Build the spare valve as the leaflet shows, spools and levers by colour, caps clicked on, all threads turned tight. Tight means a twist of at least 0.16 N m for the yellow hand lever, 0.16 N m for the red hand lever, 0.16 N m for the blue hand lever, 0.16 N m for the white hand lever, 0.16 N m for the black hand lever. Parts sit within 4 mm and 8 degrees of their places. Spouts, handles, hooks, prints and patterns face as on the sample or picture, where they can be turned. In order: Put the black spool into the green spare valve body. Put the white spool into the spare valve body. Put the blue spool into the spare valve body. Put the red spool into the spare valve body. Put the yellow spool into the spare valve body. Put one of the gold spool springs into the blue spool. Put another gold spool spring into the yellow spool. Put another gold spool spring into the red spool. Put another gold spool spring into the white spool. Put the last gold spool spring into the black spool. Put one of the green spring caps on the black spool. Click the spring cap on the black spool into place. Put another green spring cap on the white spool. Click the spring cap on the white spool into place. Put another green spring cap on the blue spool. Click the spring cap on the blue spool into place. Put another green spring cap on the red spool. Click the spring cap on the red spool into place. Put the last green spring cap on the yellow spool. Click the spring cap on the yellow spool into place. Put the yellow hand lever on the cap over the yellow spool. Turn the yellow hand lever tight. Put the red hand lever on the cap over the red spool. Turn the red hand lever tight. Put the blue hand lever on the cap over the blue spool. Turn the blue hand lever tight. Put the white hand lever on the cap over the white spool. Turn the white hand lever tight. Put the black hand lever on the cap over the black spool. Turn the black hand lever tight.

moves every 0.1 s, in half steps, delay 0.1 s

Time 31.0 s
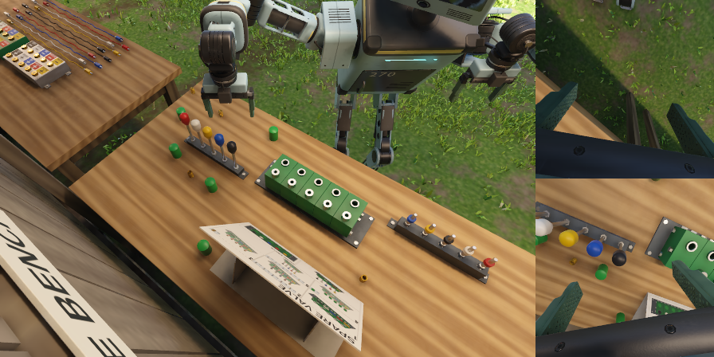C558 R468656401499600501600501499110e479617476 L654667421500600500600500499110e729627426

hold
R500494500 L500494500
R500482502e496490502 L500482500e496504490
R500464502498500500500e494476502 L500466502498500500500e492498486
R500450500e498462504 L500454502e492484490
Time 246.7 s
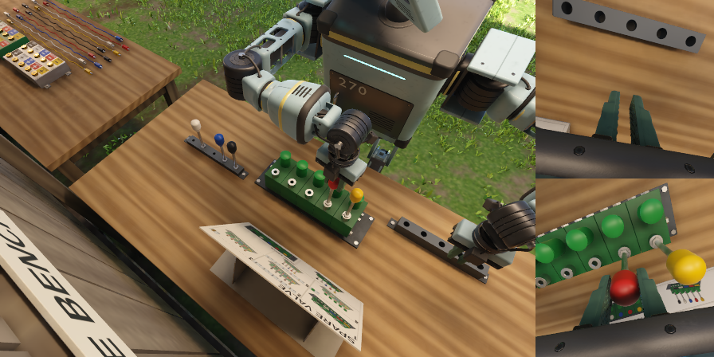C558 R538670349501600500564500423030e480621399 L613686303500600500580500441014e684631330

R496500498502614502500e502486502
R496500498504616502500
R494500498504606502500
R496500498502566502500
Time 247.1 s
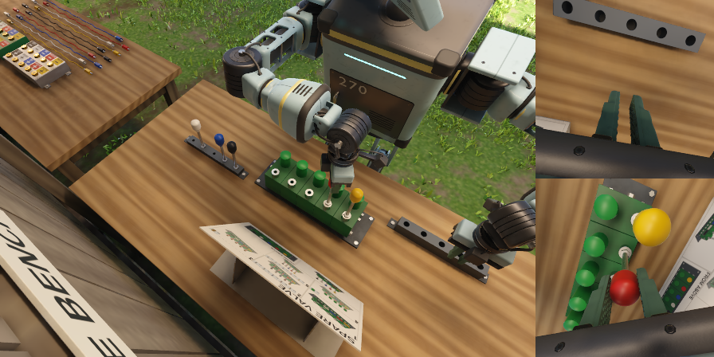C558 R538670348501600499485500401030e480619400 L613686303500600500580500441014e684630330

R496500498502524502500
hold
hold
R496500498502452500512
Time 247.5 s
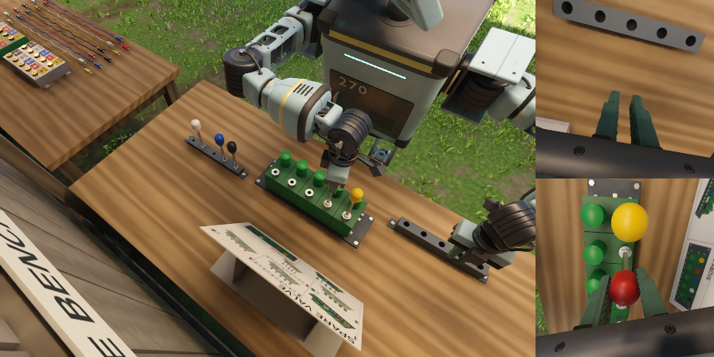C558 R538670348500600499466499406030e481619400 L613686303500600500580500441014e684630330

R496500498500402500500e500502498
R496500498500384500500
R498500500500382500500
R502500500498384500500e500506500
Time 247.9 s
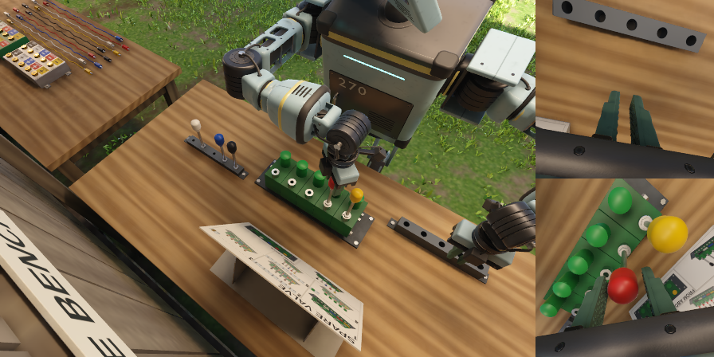C558 R537670348500600500543500410042e480620399 L613686303500600500580500441014e684631330

R502500502498384500500
R500500502498384500500
R500502500500382498500
R500500500500384500500e500502500
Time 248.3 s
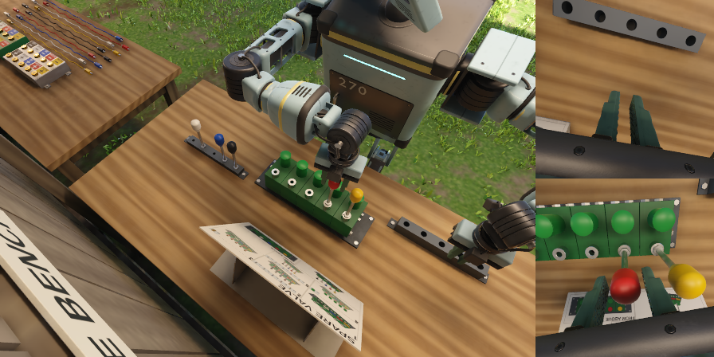C558 R538670348500600500597500476042e480622399 L613686303500600500580500441014e684630330

R500500500498386500500
R500500500498384500500
R500500500498384498500e500504500
R500500500498384498500
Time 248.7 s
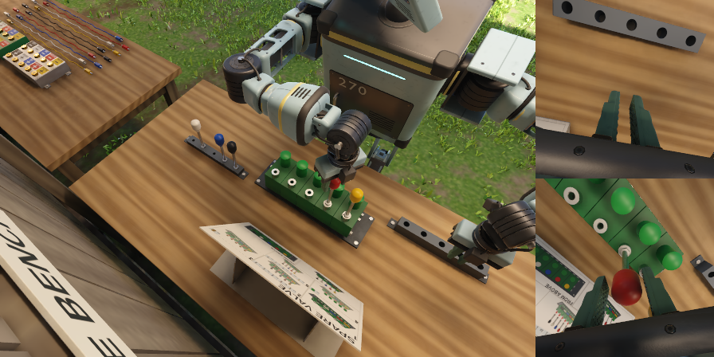C558 R538670348500600500587500550042e480623399 L613686303500600500580500441014e684630330

R500500500498384500500
R500502500498382500500
R500500500498384500500e500500500
R500500500498386500500
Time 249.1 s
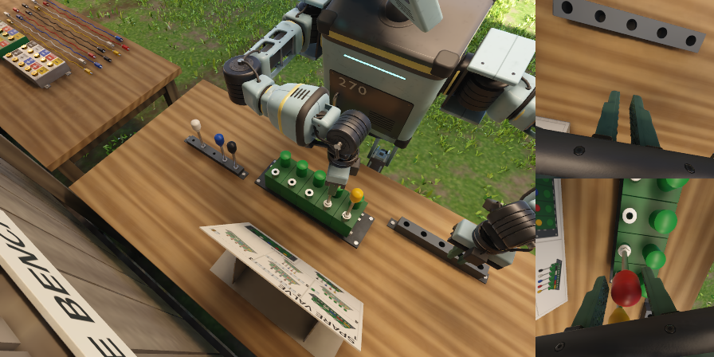C558 R538670348500600500516500599042e480624399 L613686303500600500580500441014e684630330

R500498500498386500500
R500500500498384500500e500502500
R500500500498382500500
R500500500498384498500
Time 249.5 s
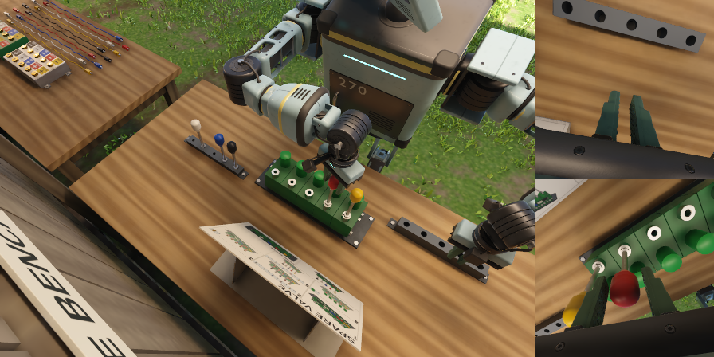C558 R538670348500600500435500576042e481625399 L613686303500600500580500441014e684630330

R500500500498384498500e500502500
R500500500498384500500
R500500500498398500460
R500502500500480500460
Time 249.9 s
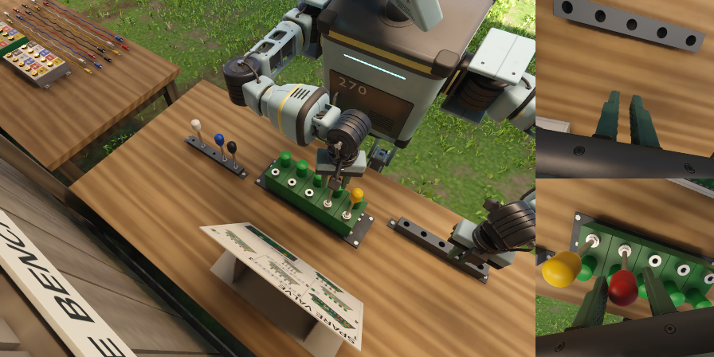C558 R538670348500600500400500492042e481626399 L613686303500600500580500441014e684630330

R500500500502566500460e500494500
R496500498502608502470
R498500498502616502500
R498500500502616502500
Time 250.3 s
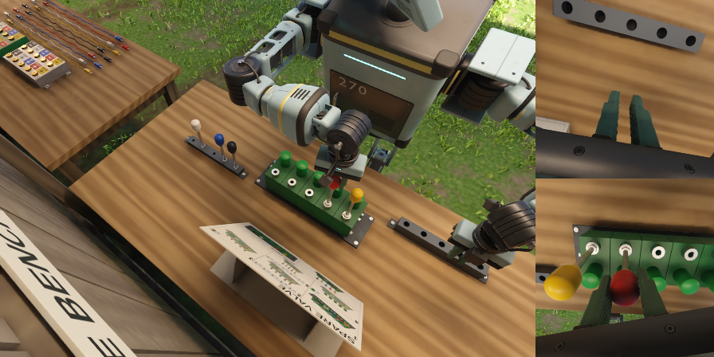C558 R538670348501600500410501544030e481625399 L613686303500600500580500441014e684630330

R498500500502616502500e500492500
R498500500504616502500
R498500498504614502500
R498500498504614502500e504492498
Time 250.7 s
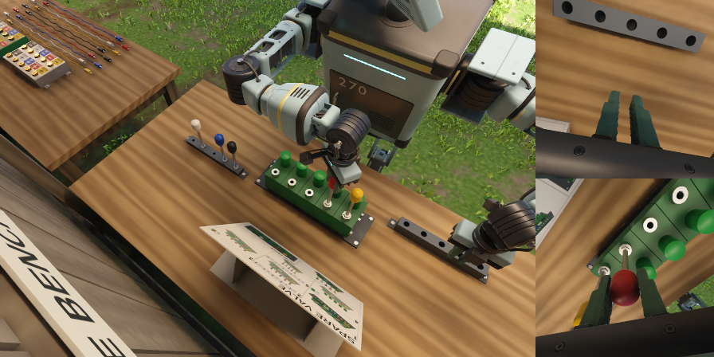C558 R538670348501600499486501599030e480625399 L613686303500600500580500441014e684630330

R498500498506614502500
R498500498506614500500
R498500498504616500500
R498500498502616500500e500492500
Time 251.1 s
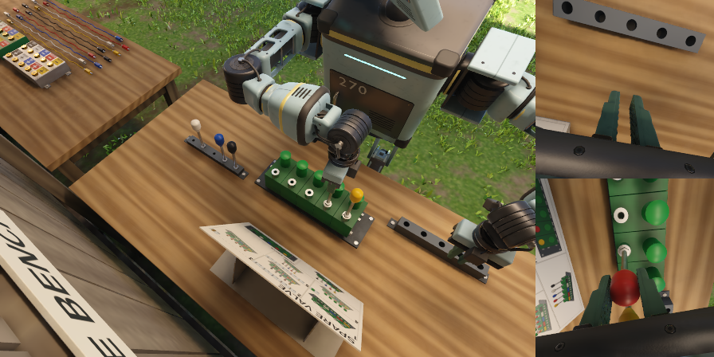C558 R538670348500600500557500582030e481624399 L613686303500600500580500441014e684630330

R498500498502616500500
R498500498502616498500
R498500498502616498500e500492500
R498500498502614498500
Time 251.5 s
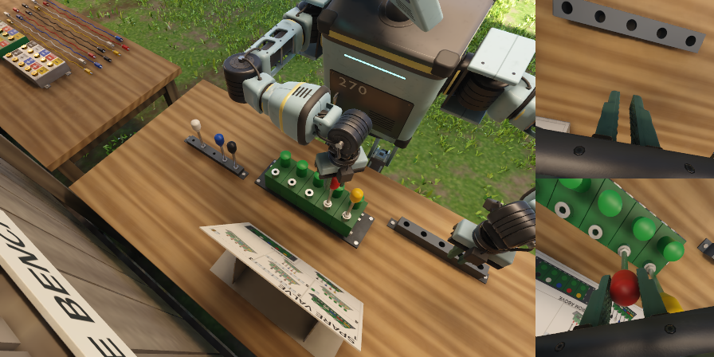C558 R538670349500600500600500499030e481622399 L613686303500600500580500441014e684630330

R498500498502616500500
R496500498502614500500
R496500498502614500500e500490502
R496500498502614500500
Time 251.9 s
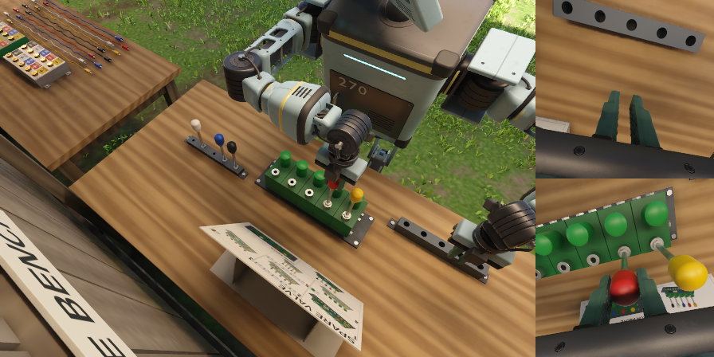C558 R538670349500600500572500431030e480622399 L613686303500600500580500441014e684630330

R496500498502616502500
R496500498504616502500e502490498
R496500498504608502500
R496500498504566502500
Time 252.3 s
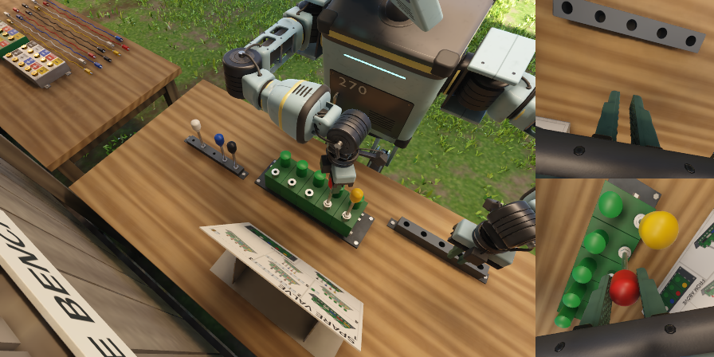C558 R538670348500600499486499401030e480619400 L613686303500600500580500441014e684630330

R496498498502524500500
hold
hold
R496498498500452500512
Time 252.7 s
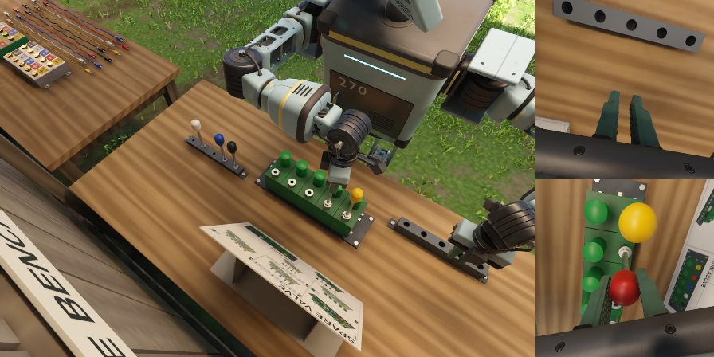C558 R538670348500600499476500403030e480619400 L613686303500600500580500441014e684630330

R496498498500402500500e502504498
R498500500500384500500
R502500500500382500500
R502500500498382500500e502506498
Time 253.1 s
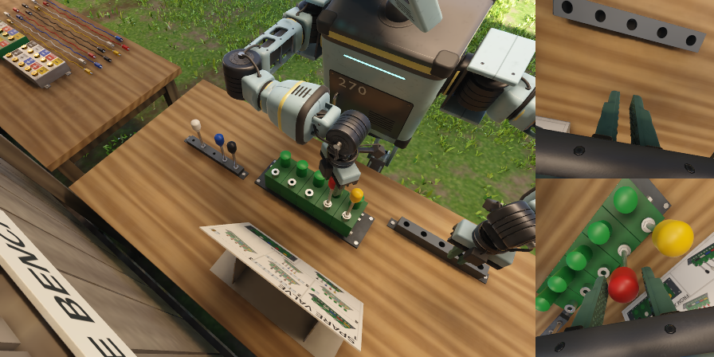C558 R538670348500600500553500415042e480621399 L613686303500600500580500441014e684630330

R500500500498382500500
R500502502498382500500
R500502500500382500500e500504500
R500500500498382500500
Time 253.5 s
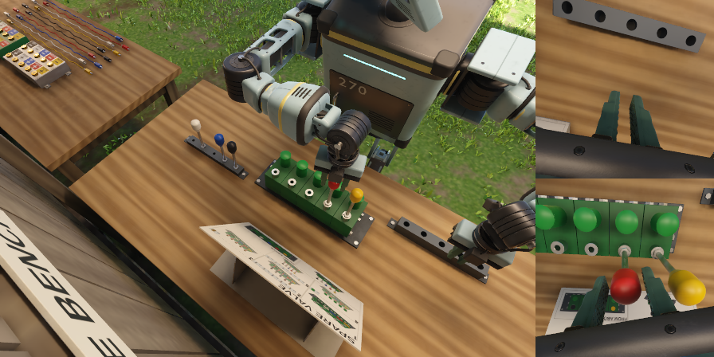C558 R538670348500600500599500487042e480622399 L613686303500600500580500441014e684630330

R500498500498382498500
R500500500500382498500e500504500
R500500500498382500500
R500500500498382500500
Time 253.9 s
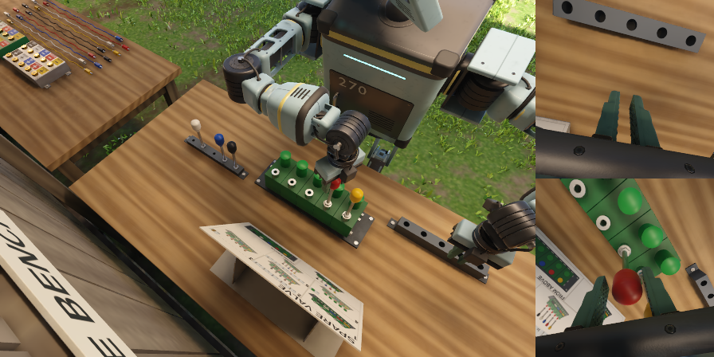C558 R538670348500600500572500569042e480623399 L613686303500600500580500441014e684630330

R500502500498384500500
R500500500498382500500e500500500
R500500500498382500500
R500500500498384500500
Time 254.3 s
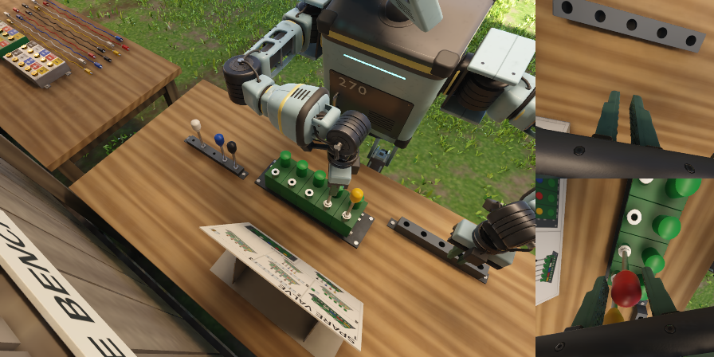C558 R538670348500600500504500600042e480624399 L613686303500600500580500441014e684630330

R500500500498384498500
R500498500498382498500e500498500
R500500500498382500500
R500500500498382500500
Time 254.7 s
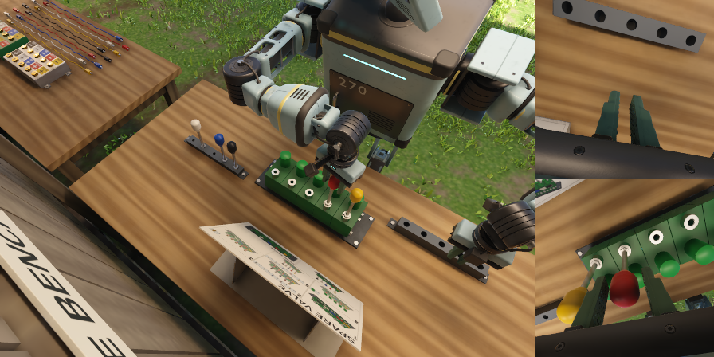C558 R538670348500600500418500558042e481625399 L613686303500600500580500441014e684630330

R500502500498382500500
R500500500498382500500e500500500
R500500500498398498460
R500500500500478500460
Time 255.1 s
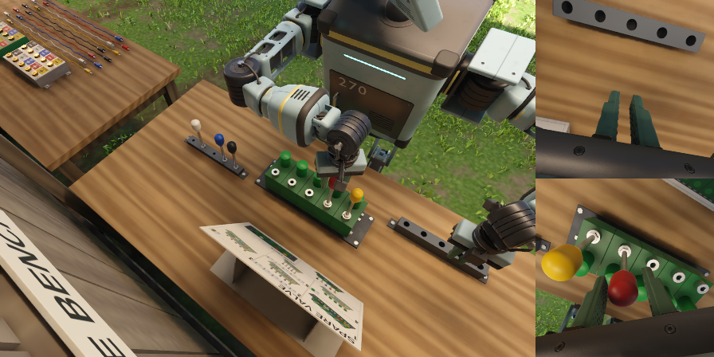C558 R538670348500600500403500477035e481626399 L613686303500600500580500441014e684630330

R500502500502566500465
R496502500502608502500e498494500
R498502500502616502500
R498502500502618502500
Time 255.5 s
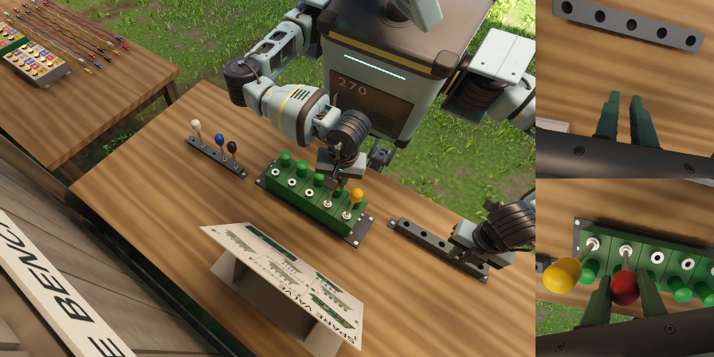C558 R538670348501600500408501540030e480625399 L613686303500600500580500441014e684631330

R498502500502618502500e502492500
R498502500504616502500
R498502500504616502500
R498502500504616502500
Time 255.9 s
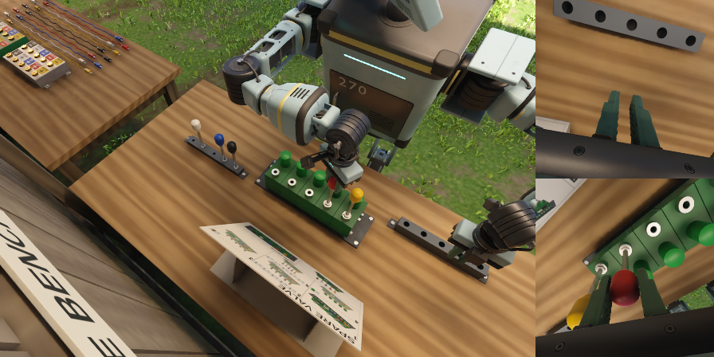C558 R538670348501600499462501593030e480625400 L613686303500600500580500441014e684630330

R498502500506616502500e504492498
R498502498506614500500
R498500498504616500500
R498500498504618500500
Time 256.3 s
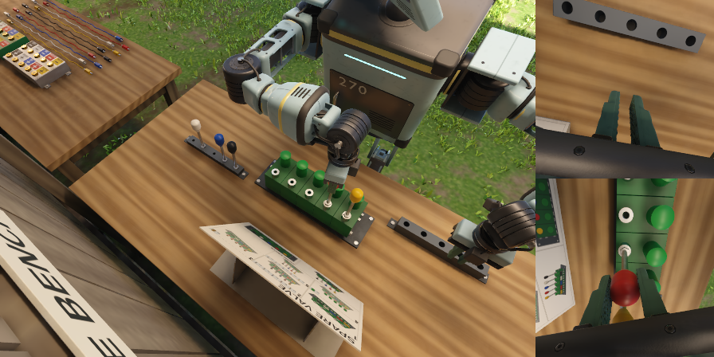C558 R538670349500600499556501583030e480624400 L613686303500600500580500441014e684630330

R498500498504614500500e502492498
R498500498504614498500
R498500496502618498500
R498500496502616498500e500494500
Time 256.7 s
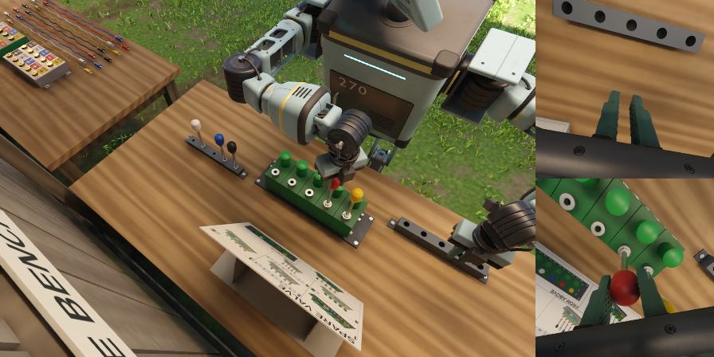C558 R538670349499600500598501522030e480623399 L613686303500600500580500441014e684630330

R498500496502616498500
R498500496502616500500
R496500496502616500500e500492502
R496500496502616500500
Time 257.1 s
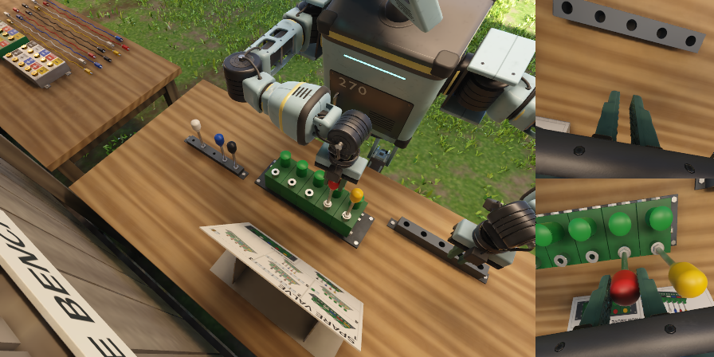C558 R538670349501600500572500431030e480622399 L613686303500600500580500441014e684630330

R496500496502616502500
R496500498502616502500e500490500
R496500498504608502500
R496500498504568502500
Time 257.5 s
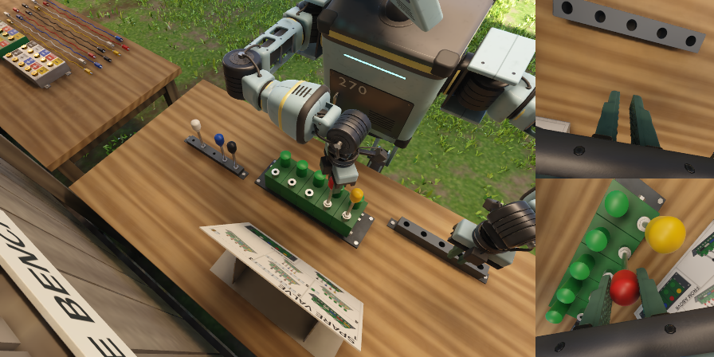C558 R538670348501600499496499400030e480620400 L613686303500600500580500441014e684630330

R496500498502524502500
hold
hold
R496500498500452500512
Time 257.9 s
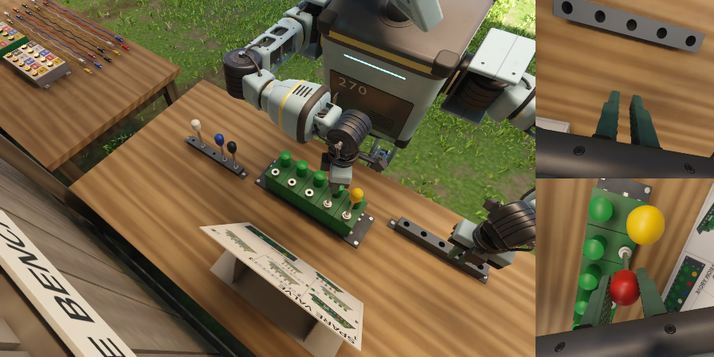C558 R538670348501600499485500401030e480620400 L613686303500600500580500441014e684630330

R496500498500402500500e502504498
R498500500500382500500
R500500500498382500500
R502500500498384500500e502504498
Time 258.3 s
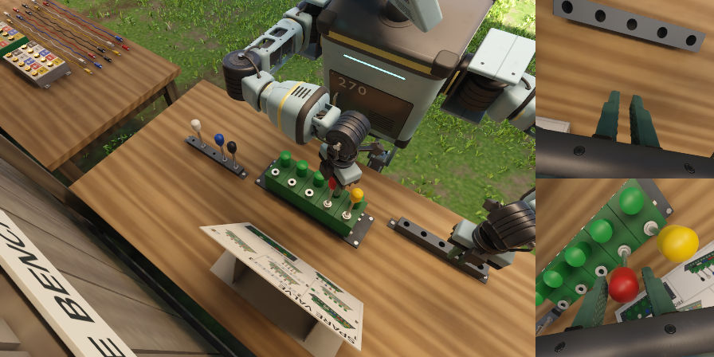C558 R538670348501600500560500420042e480622400 L613686303500600500580500441014e684630330

R500500500498384500500
R500500500498384500500
R500502500498384500500e500504500
R500500500498384500500
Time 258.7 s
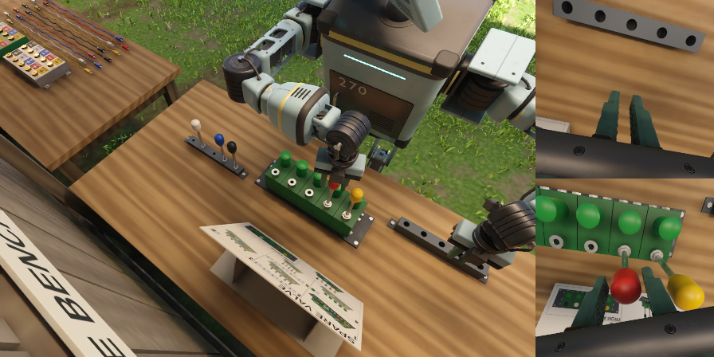C558 R538671348500600500599500484042e480623399 L613686303500600500580500441014e684630330

R500500500498382500500
R500500500498384500500
R500500500498384500500e500500500
R500500500500382500500
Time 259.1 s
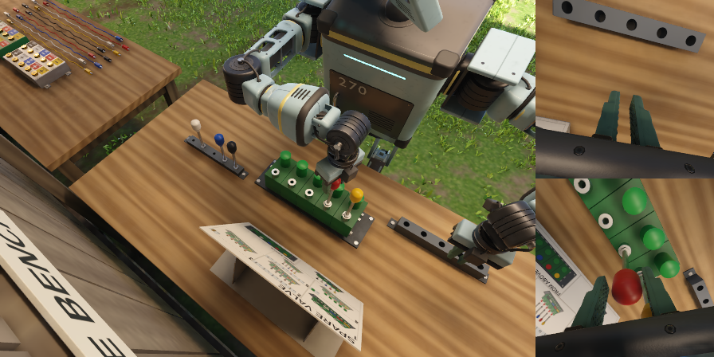C558 R538671348500600500575500566042e480624399 L613686303500600500580500441014e684630330

R500500500500382500500
R500502500498384498500
R500500500498384498500e498500502
R500500500498382500500
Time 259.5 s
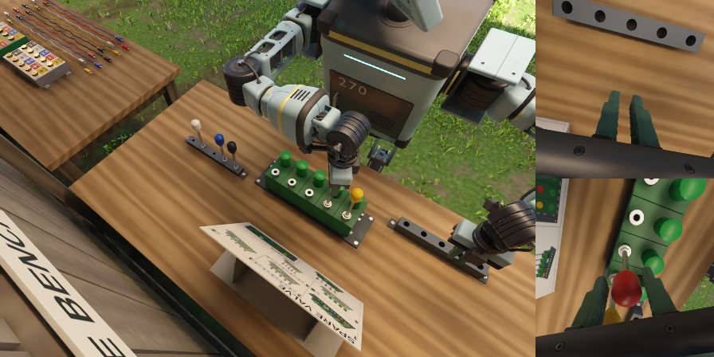C558 R538671348501600500497500600042e481625399 L613686303500600500580500441014e684630330

R500498500498384500500
R500500500498384498500
R500500500498384498500e498500500
R500502500498384500500
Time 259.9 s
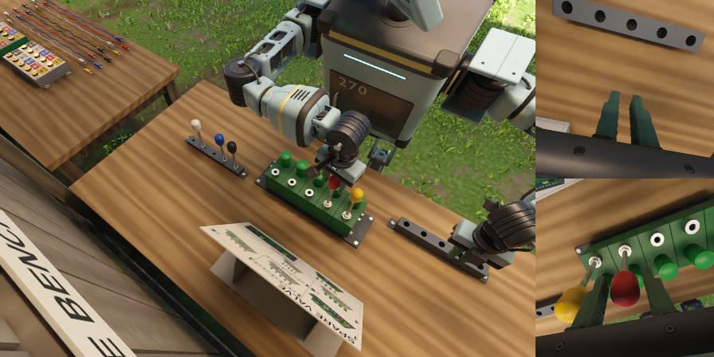C558 R538671348500600501415500553042e481625399 L613686303500600500580500441014e684630330

R500500500498382500500
R500498500498384498500e500500502
R500500500498400498460
R500502500498480500460
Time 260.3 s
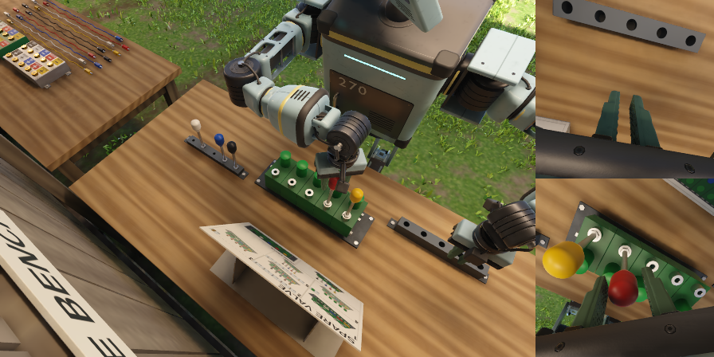C558 R538670348500600500402500480042e481626399 L613686303500600500580500441014e684630330

R500502502502566500462
R496502500502608502500e498496500
R498502500502614502500
R498502500502616502500
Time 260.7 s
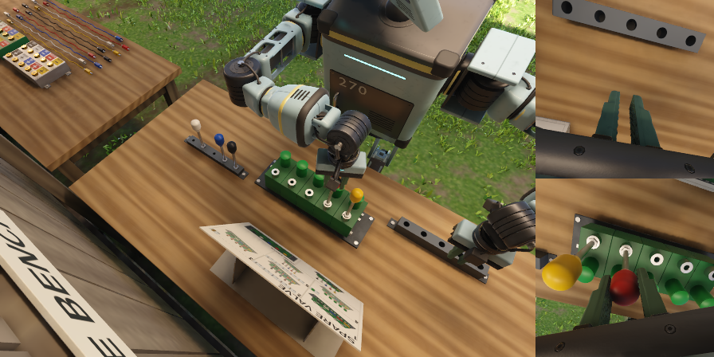C558 R538670348501600500403501525030e481626399 L613686303500600500580500441014e684630330

R498502500502618502500e502494500
R498502500504616502500
R498502500504614502500
R498502500504614502500e502494498
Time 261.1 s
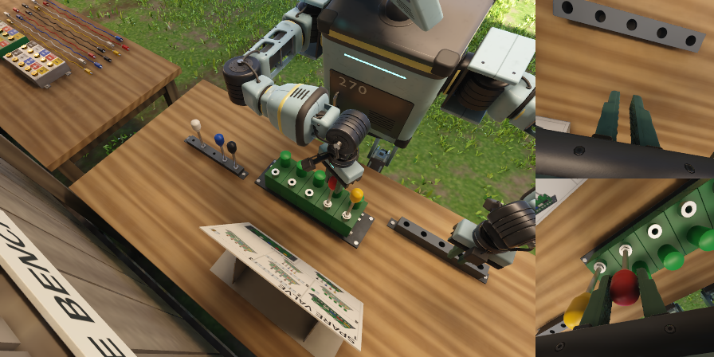C558 R538670348501600499457501590030e480625400 L613686303500600500580500441014e684630330

R498502500506614502500
R498502498506614500500
R498502498504616500500e502494498
R498502498504614500500
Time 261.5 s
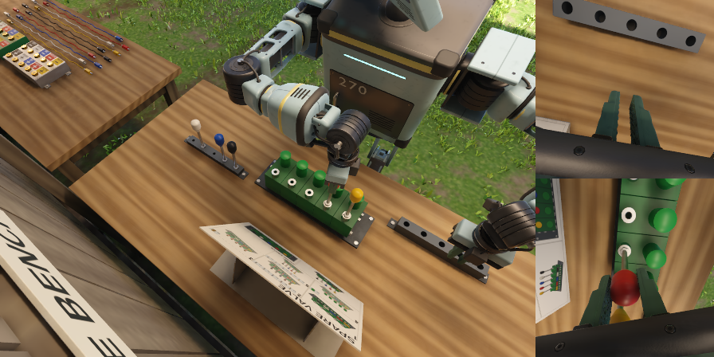C558 R538671349500600499550501587030e480624400 L613686303500600500580500441014e684630330

R498502498504614500500
R498502498504616500500e502494500
R498502498504616500500
R498502496502614500500
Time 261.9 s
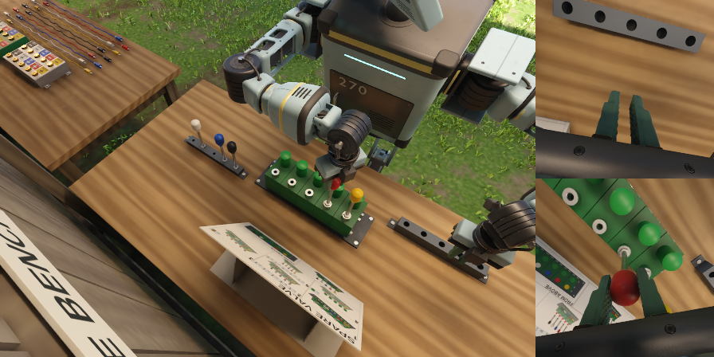C558 R538671349500600500598500519030e481623399 L613686303500600500580500441014e684630330

R498502496502616500500
R498502496502614500500e500492500
R496502496502616500500
R496502496500616500500
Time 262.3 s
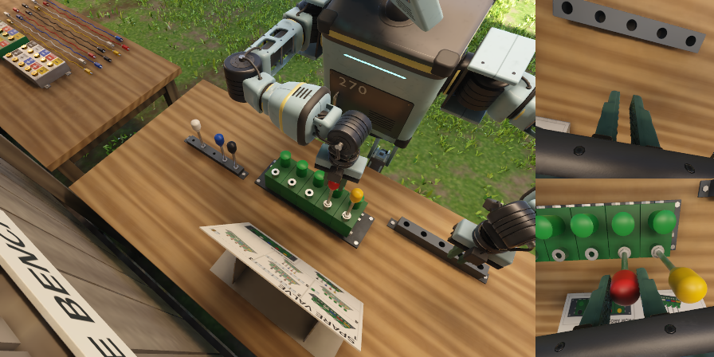C558 R538671349500600501585500447030e481622399 L613686303500600500580500441014e684630330

R496502496502616502500
R496502496502614502500e500488500
R496500498502608502500
R496500498502568502500
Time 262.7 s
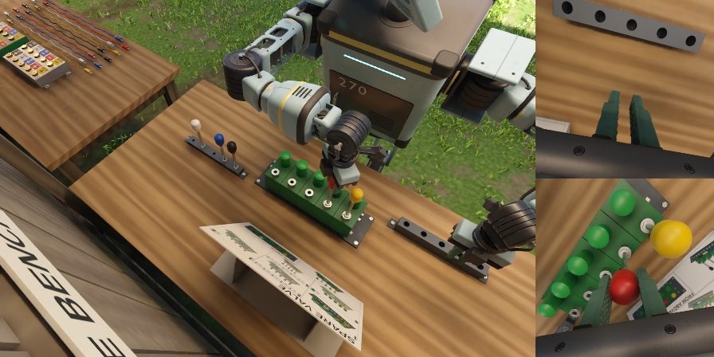C558 R538671348500600500508500400031e480620399 L613686303500600500580500441014e684631330

R500500498500528500500
hold
hold
R500500498498502500512
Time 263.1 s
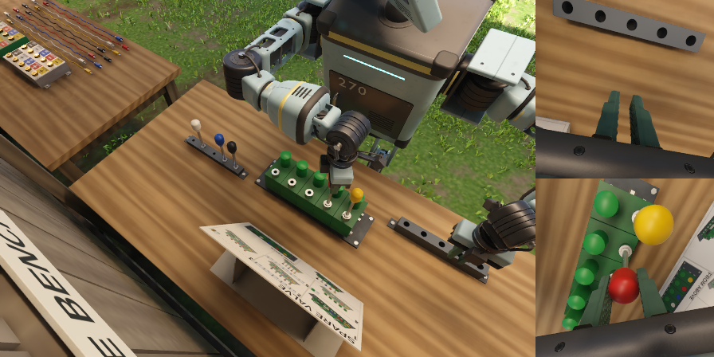C558 R538671349500600501497501400030e480620400 L613686303500600500580500441014e684631330

hold
R500500498500502500500
R500500500
R500498500
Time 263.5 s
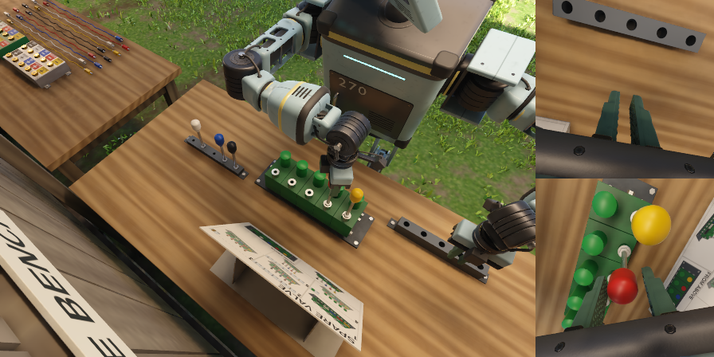C558 R538671348500600500496500400042e480620400 L613686303500600500580500441014e684631330

R500484500
R500466500
R500438500
R496414504
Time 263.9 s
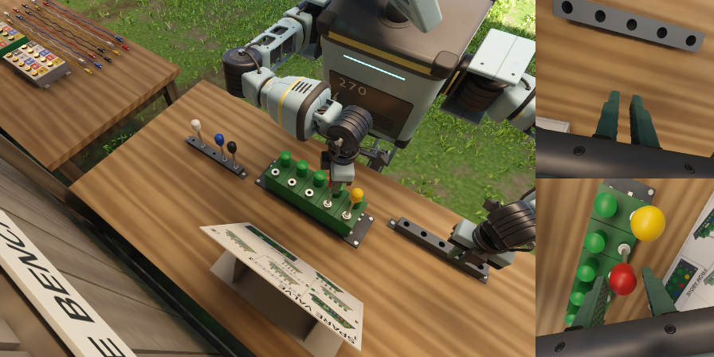C558 R537666348500600500495500400042e480618400 L613686303500600500580500441014e684631330

R484404512
R468414521500494500500e480454528
R451444531500476500500e465472535
R441478539500456500500e453494541
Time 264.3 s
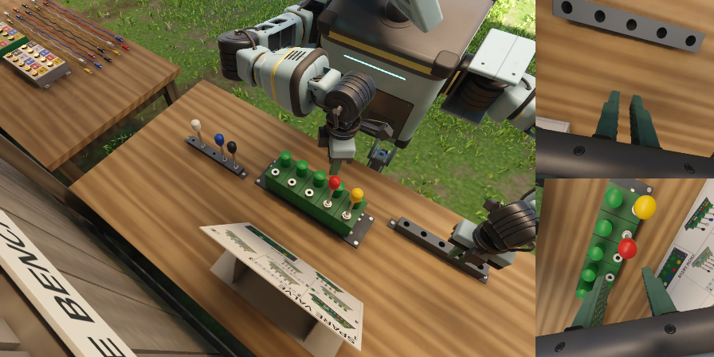C558 R533647352500600500500500400042e479609403 L613686303500600500580500441014e684630330

R431508545500448500500e441498555
R425524551500448500500e435506565
R421534555500450500500e435524569
R419540555500452500500e439538569
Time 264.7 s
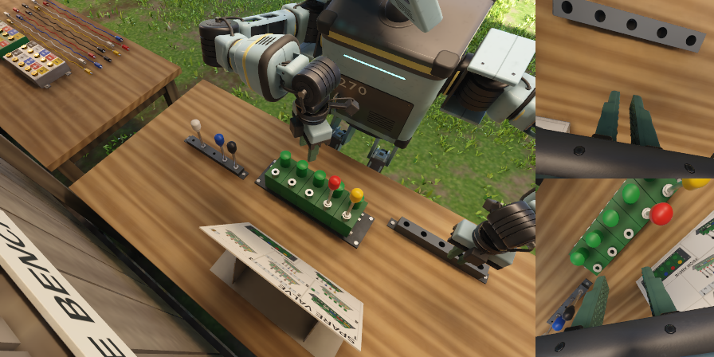C558 R515650363500600500541500409042e463610418 L613686303500600500580500441014e684630330

R419540553500452500500e443538575
R419542553500450500504e449536579
R419540555500450500500
R417540555500452500500
